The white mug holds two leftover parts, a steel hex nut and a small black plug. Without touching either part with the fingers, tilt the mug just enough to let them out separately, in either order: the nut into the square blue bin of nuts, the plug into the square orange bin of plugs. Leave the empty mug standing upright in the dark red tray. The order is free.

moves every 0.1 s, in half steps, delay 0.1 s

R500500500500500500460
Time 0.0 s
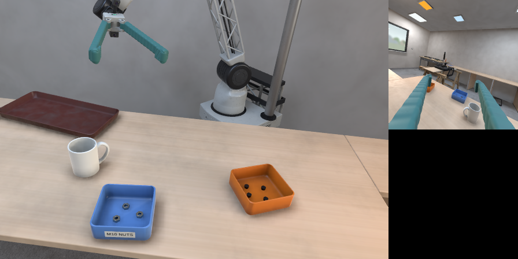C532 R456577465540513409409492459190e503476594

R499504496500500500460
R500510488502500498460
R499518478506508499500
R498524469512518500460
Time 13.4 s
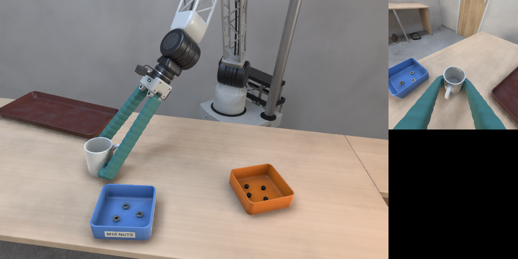C532 R437644414446576463444500583080e532482544

hold
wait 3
R502496502
hold
hold
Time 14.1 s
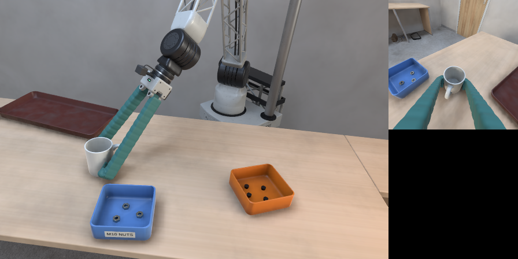C532 R437644414446576463444500583080e532482544

R500500500
R500498500
R500492500
R500484500
R500472500
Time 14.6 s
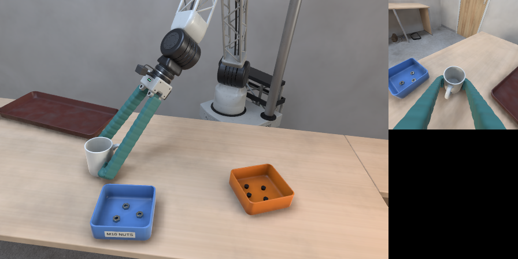C532 R437644414446576463444500583080e532482544

R502464502
R502468502
R500478500
R500490500
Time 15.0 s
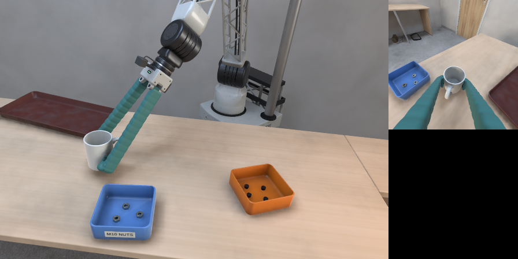C532 R437638414446576463444500583080e534480548

hold
R500498500
hold
hold
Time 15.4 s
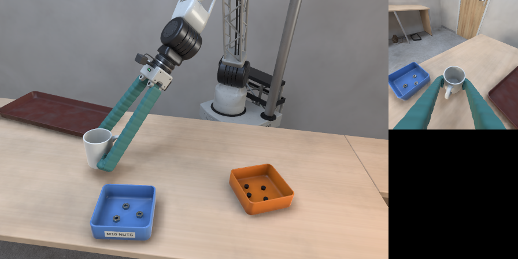C532 R437637414446576463444500583080e534480548

hold
hold
R500500500
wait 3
R500490502
R500482502
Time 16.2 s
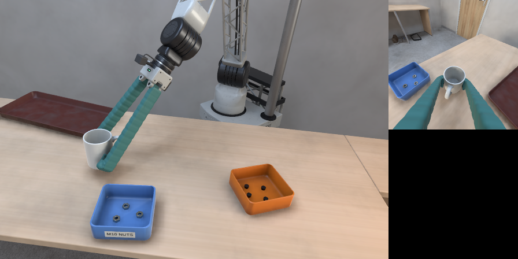C532 R437637414446576463444500583080e534480548

R502466500
R506454499
R515436496499494506500
R526430490500486512500
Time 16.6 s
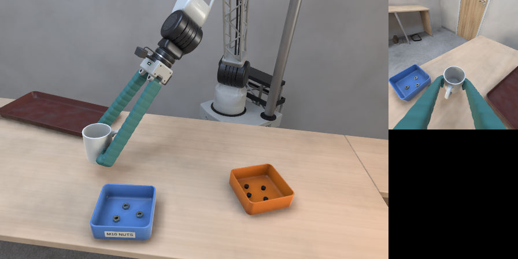C532 R438631414446576463444500583080e535478551

R538434485505476521500
R549448481510468528500
R553462479514464532500
R555474480515462533500
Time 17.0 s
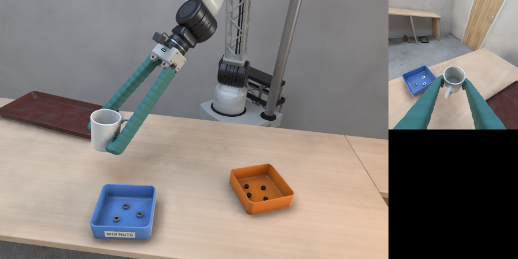C532 R445617411442569457432487572080e542475559

R558480478514462532500
R560484478514460530500
R560488478516460531500
R560490478516460531500
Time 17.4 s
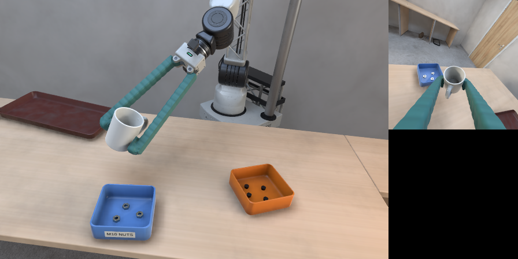C532 R458612406439559447421462548080e548473562

R562492477514460530500
R564492475514458528500
R566494475514458528500
R566496477512458528500
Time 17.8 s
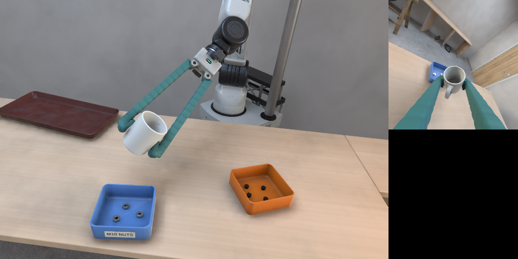C532 R471611401443551436423438519080e551472564

R568498476510456530500
R568500474512456530500
R570500474512456528500
R570500474510456528500
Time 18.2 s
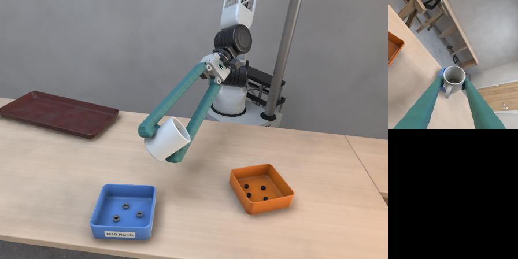C532 R486611395454545424439422490080e552472565

R570500474508454527500
R573502472508454527500
R573502472508454527500
R571502472508456527500
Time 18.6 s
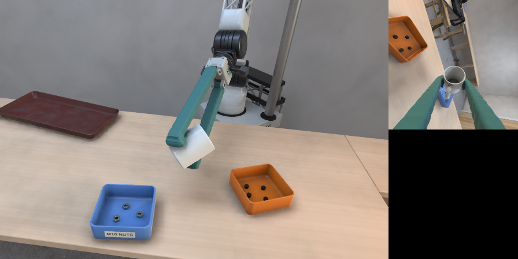C532 R502611389471543415464412468080e552472565

R570504474506456527500
R572504474506454527500
R571506472506454527500
R568508474506454529500
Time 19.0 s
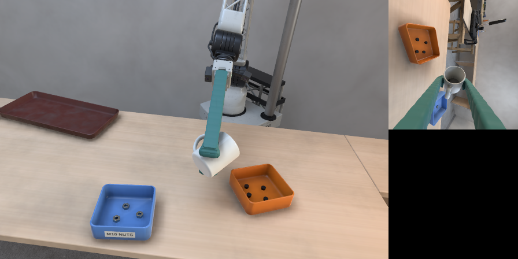C532 R518612384490543410497410457080e550472563

R566508475506456529500
R564508477504458527500
R560510476503462523500
R556512478503468519500
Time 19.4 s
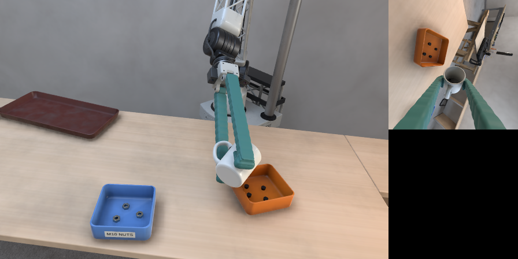C532 R533614378508547412530415457080e548474559

R549510481502476512500
R541512484501484508500
R528510486499492504500
R517506492500496500500
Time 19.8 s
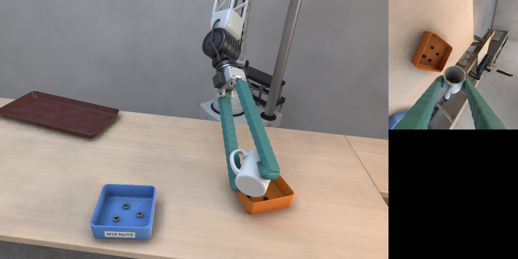C532 R545618374519551416547420462080e547476554

R507502497
hold
R500498500
hold
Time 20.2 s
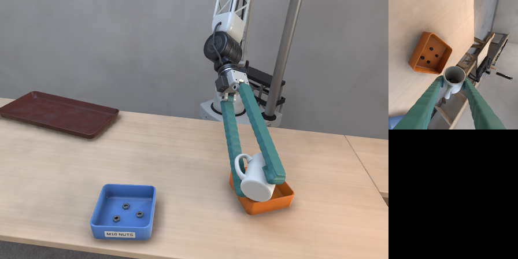C532 R547619373520551416548420463080e547477552

hold
hold
R502496502499498504500
R502496502497496506500
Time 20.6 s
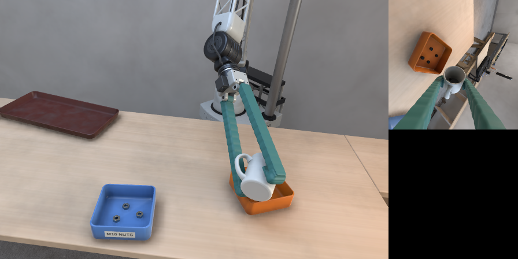C532 R547619373520551416548420464080e547477552

R506494501492494511500
R508492499490490515500
R510490501487488518500
R510492501487488520500
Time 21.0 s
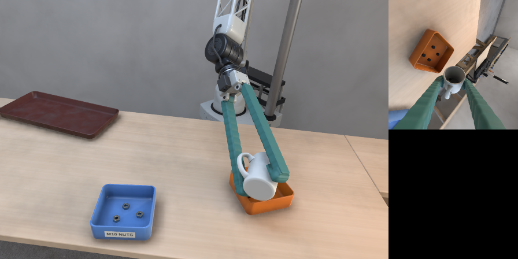C532 R548618373520547414557423471080e548477552

R512494502485488522500
R514496502487488522500
R512498502487488522500
R512500502489488523500
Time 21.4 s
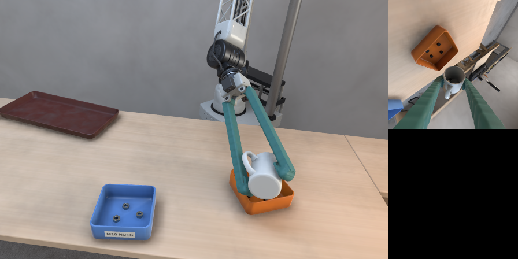C532 R551617373521542411571432485080e548477551

R512500502491488523500
R512502502493488523500
R512504502495488523500
R512504502496488526500
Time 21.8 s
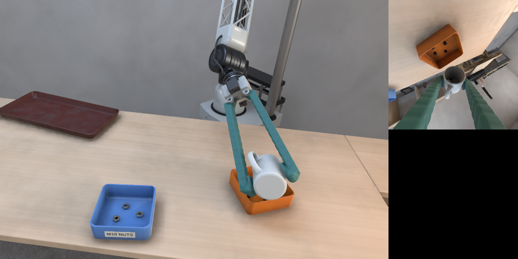C532 R554617373522539410583445496080e548478549

R512504502500488526500
R514504500502488527500
R514506500502488527500
R512506500500488526500
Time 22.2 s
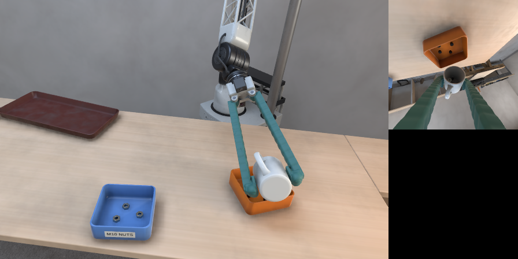C532 R557619373522543412593463504080e550477550

R512504502501488524500
R512504502499488524500
R514504502499488524500
R514506504497488524500
